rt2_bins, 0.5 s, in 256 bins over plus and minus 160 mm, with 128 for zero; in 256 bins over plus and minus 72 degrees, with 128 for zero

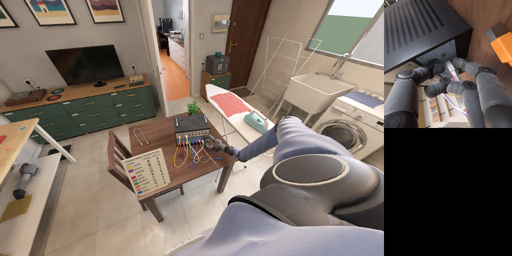R 742 -567 818, 90 40 -17, -33 38 -86, 0, tips 0 -18 168, 15 19 178, -15 -25 119. Base. Camera 124 -55 1738, 61 -39 -69, -54 -84 0

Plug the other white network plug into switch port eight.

0 123 128 128 128 128 128 255 128 130 127 128 128 128 128 128 128 128 128 128
